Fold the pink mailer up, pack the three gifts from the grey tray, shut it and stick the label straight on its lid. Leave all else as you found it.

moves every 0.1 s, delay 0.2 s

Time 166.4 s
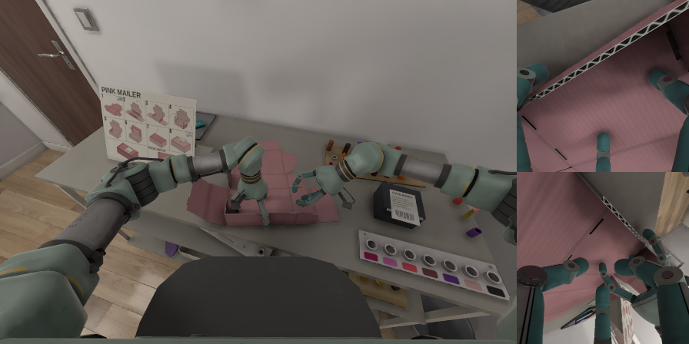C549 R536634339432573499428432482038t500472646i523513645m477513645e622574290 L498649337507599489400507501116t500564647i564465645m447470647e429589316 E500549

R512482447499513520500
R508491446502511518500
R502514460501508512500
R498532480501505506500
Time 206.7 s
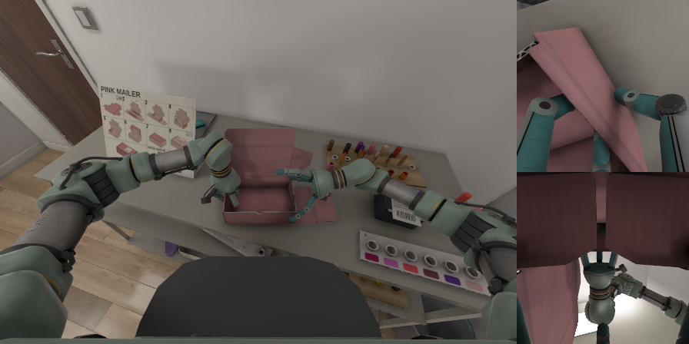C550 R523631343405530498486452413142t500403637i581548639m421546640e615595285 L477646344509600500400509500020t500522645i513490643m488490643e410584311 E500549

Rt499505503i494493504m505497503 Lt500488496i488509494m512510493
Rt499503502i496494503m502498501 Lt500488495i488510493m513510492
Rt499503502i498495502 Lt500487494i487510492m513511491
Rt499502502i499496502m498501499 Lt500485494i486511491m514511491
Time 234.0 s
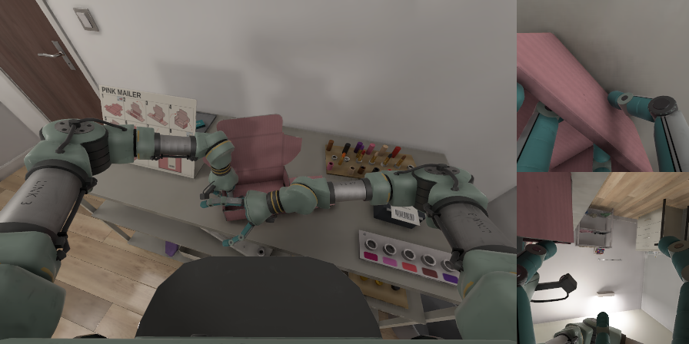C549 R474626318408540498484459410128t500435648i565537647m435538647e595584309 L473649350500600501400500502007t500515644i507492642m493494642e415563320 E500549

R497516493t500466488
R497510493t500465487
R497503494t500464486
R497496494t500464485
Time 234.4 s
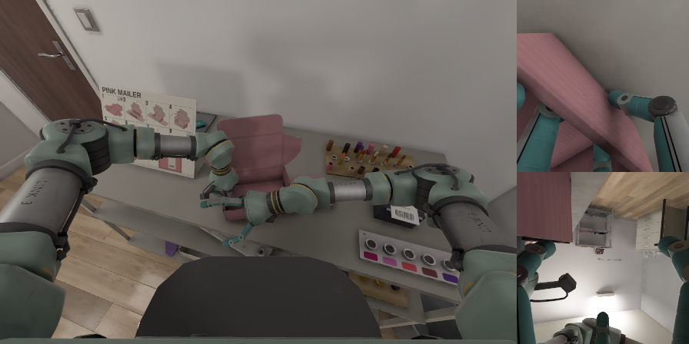C549 R474626318408540498484459410129t500433649i565537647m435538647e595584310 L473649350500600501400500502006t500515644i507492642m493494642e415563320 E500549

R495483495t500490495
R499474497t500501500
R501474497t500506503 L499502495500501500500
R501481496t500509504
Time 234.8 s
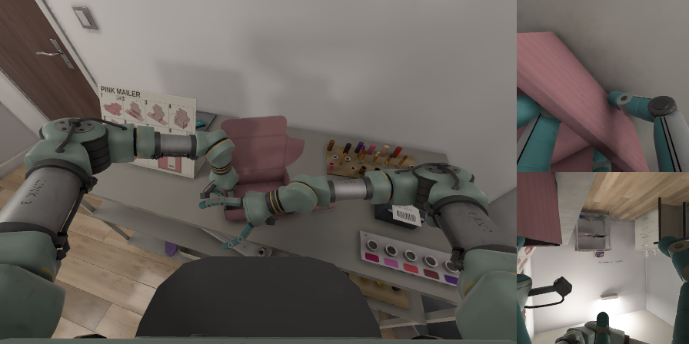C550 R474625315410542495482452414142t500407640i565538647m435538647e595583308 L473649349500600500400500502006t500514644i507492643m494494642e415563318 E500549

Rt500513505
Rt500512504
hold
Rt500504501
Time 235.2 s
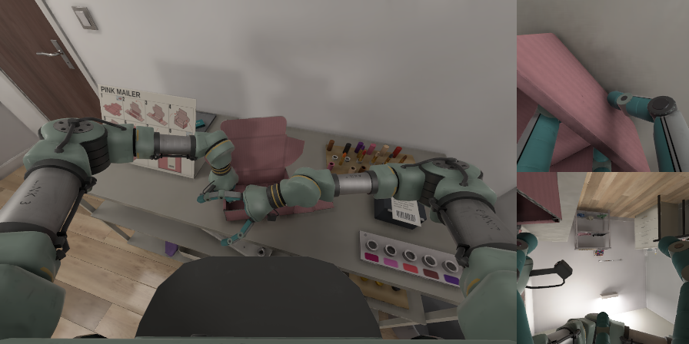C550 R475619315409542495482452414138t500419645i565538647m435538647e596580309 L473649349500600500400500503006t500514644i507492642m493494642e415563318 E500549

R501499498 L499502497500499500500t500496499i499504499m502503499
R511498499500500499500e508488500 L499500498500492500500t500499500i500501500m501501500
R523496500499500498500e517483496 L500498499500486500500t500501500i501500500m499500500
R532495502499500496500 L500497499499486500500t500502500i502499500m498499500
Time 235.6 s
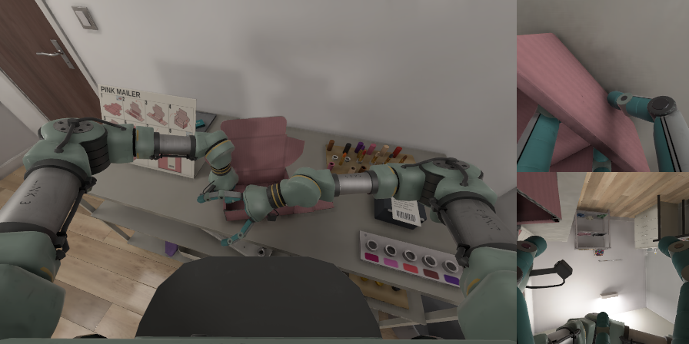C550 R475619315409542495482452414134t500425646i565538647m435538647e596580309 L473649349500600501400500502007t500514644i507492643m493494643e415563318 E500549

R535495501498500496500 L500496498t500503500i503499500m497499500
R535495501499500496500 L500495497500497500500t500504500i504498500m495498500
R535495500498500496500 L500495496t500513501i513494502m484493502
R535495501499500496500 L501493495t500512502i514495503m484493503
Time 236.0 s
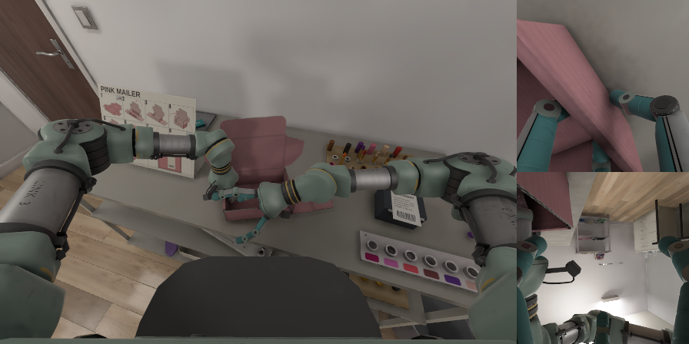C550 R486618316411546494480451415134t500425646i565538647m435538647e603574306 L473648348500600500401500489012t500517644i509491643m492492643e415563318 E500549

R534495502498500496500t500504500i497498500m504498500 L500491495i513496503m487495503
R530496505497501497500t500511500i490494500m510494500 L501479495
R526497509494503498500t500511500m510494500 L501468495i504499501m497499501
R524498512493504498500t500509500i491495500m510494500 L502458495e498473501
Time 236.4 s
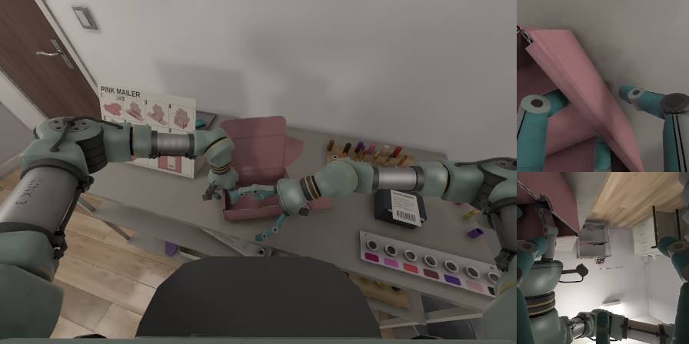C550 R498617317413550493478450416130t500427647i563536647m437536647e613572300 L473646347500600500401500489040t500529646i523486646m476486646e414562318 E500549

R523498513492504498500t500506500i490494500m510494500 L500457494t500501500e497470501
R523498513493504498500t500504500i490494500m510494500 L496462494499500504500i501500500
R522499513493505498500t500505500i490494500m510494500 L491472494499500507500
R523498514493505498500t500507500i490494500m510494500 L488483496499500510500
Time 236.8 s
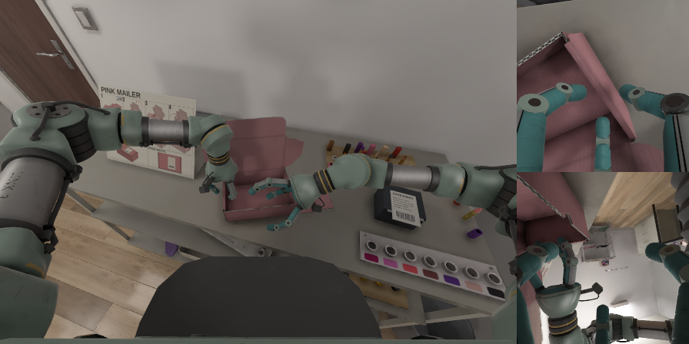C550 R507617321414551493473444422102t500439647i551529647m450529647e618572295 L474633346500600501401500489044t500530646i525485646m474485646e412554318 E500549

R523498514493505498500t500508500i490494500m510494500 L487492497499500509500
R523498514493505498500t500509500i490494500m510494500 L491504498499500507500
R523498514493505498500t500509500i489494500m511494500 L495512498
R522498514492505498500t500510500i489494500m511494500 L499518498
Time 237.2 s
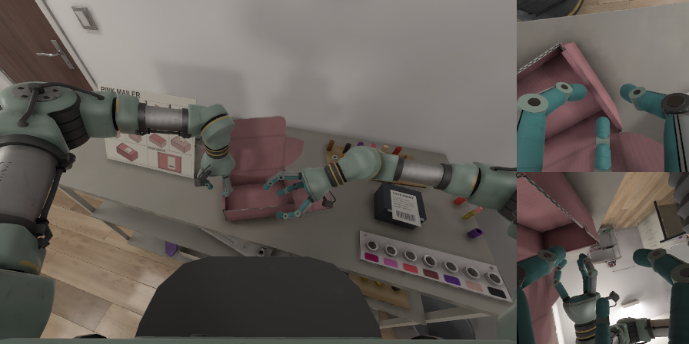C550 R515616326415552494468438428079t500447647i539522647m461522647e621570291 L469627345490599499401490489044t500531646i526485646m474485646e414547318 E500549

R522498513492504498500t500512500i495497500m505497500 L499518497
R522498513493504498500t500512500i495497500m504498500 L499517496
R523498514493504498500t500512500m502499500 L498519495i500498501m499498501
R522499515493505498500t500507498i488493496m512493496 L497519496i501497502
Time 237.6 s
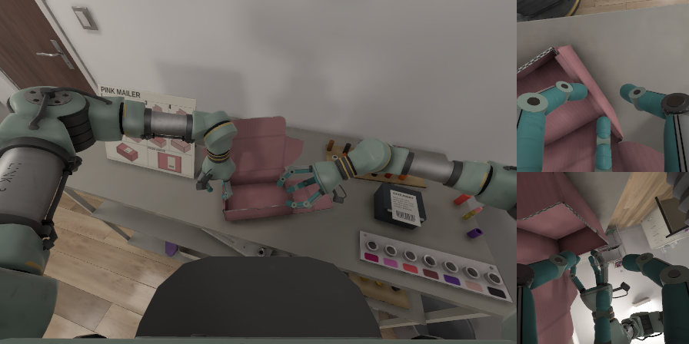C550 R523616331416553493462433436055t500460647i529517647m471516647e623569290 L469632345488599499401488489043t500531646i526487645m474487645e415549319 E500549

R522499516492505498500t500502500i499500500m501499500 L496519496i502495504m500495503
R521500516492505498500t500506499i493496498m507496498 Li502493505
R522501516492505498500t500501501i505503501m495503501 L495516497i503492505
R522503515493505498500m496502501 L495508499i503491505m500493504
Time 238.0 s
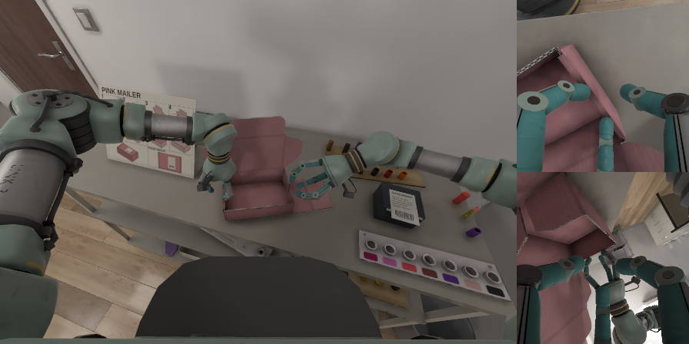C549 R531616337416554493458428444040t500468646i523513646m477513645e624568290 L470632346489599501401489489042t500531646i525490643m472489644e414550320 E500549

R522505514493505498500 L495497500i504490506m501493505
R521506513493505497500i502501501 L495490500i504489506m501492505
R521508512493505497500 L497484500499500501500t500504500i507488504m496490503
R521509510493505497500 L497485499500500498500i507491502
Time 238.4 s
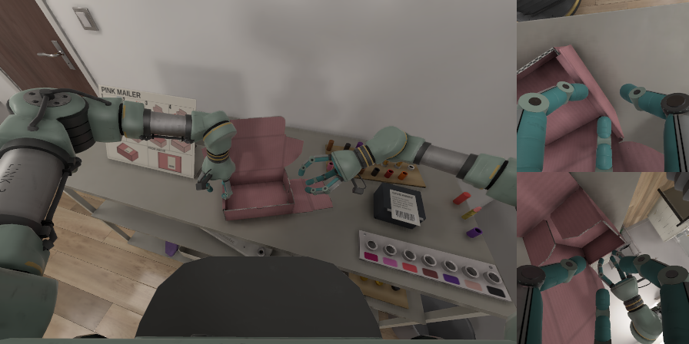C550 R539617342417555493453425454044t500470646i526515646m474515646e625567288 L469631345489599499401489489044t500531646i526486647m474486647e415549320 E500549

R521511509493504497500 L498487498501500494500t500502500i502501498m498501498
R520513508493504497500 L506494499501500492500t500504500i502503497m496502497
R518514509494504497500 L516499501501500491500t500502500i500505497m498503498
R518515510494505497500 L522507502501500493500t500507500i505500499m493498499
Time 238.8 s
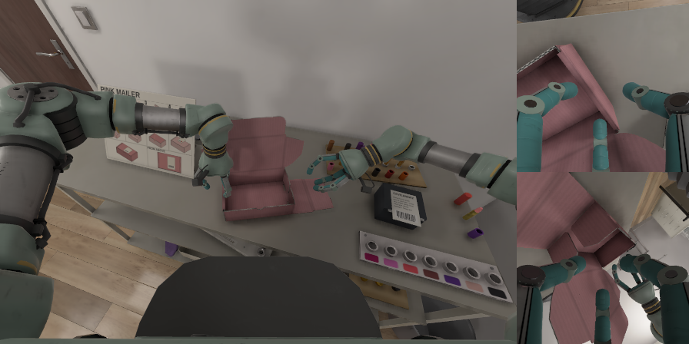C550 R546621344418557493449423462045t500470647i526515647m474515646e625567287 L468627345490600499401490489057t500534646i532477649m471479649e412547318 E500549

R519515510494505497500 L520514502501500495500t500504500i503500500m496499500
R519515510493505497500 L514520501t500508500i507497500m493497500
R519515509493504497500 L508523500t500504500i503498500m497498500
R518514509493504497500 L505525499t500508500i507496500m493496500
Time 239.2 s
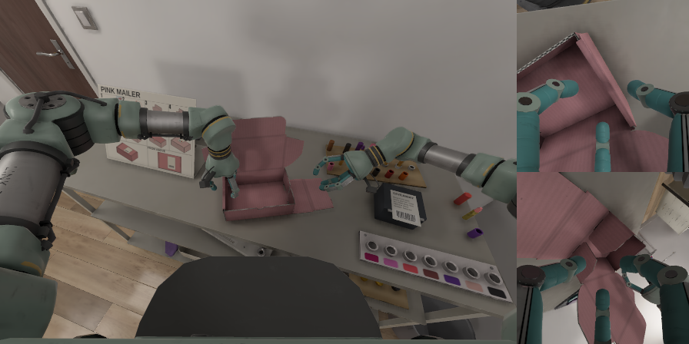C550 R553627349420560493444422472045t500470647i526515647m474515646e624569289 L475630346499600500401499489064t500540646i534480647m466480647e413550318 E500549

R518514509494504497500 L504526499t500503500i503498500m497498500
R518514509494505497500 L505526500t500508500i508496500m492496500
R519516509493505496500 L505525500t500503500i504498500m496498500
R518517509493507496500 L505521500t500508500i507496500m493496500
